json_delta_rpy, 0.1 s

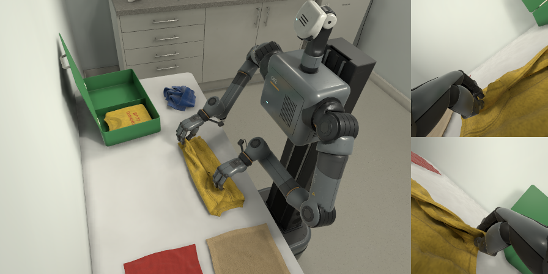R 410 -263 44, 38 6 -92, 91 13 39, 0, tips 17 42 121, 24 57 125, 6 57 124, -13 51 121. L 359 24 51, 37 7 -93, -92 -15 -37, 0, tips 17 -45 121, 24 -58 124, 6 -57 123, -13 -54 121. Base. Camera 768 720 1106, -31 -64 -70, -92 38 5

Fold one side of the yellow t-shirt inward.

{"right": {"position": {"x": 1.9, "y": 0.0, "z": -0.1}, "rotation": {"roll": 0.4, "pitch": -1.2, "yaw": 0.0}}, "left": {"position": {"x": 1.8, "y": -0.2, "z": -0.5}, "rotation": {"roll": -0.1, "pitch": -0.7, "yaw": 0.0}}}
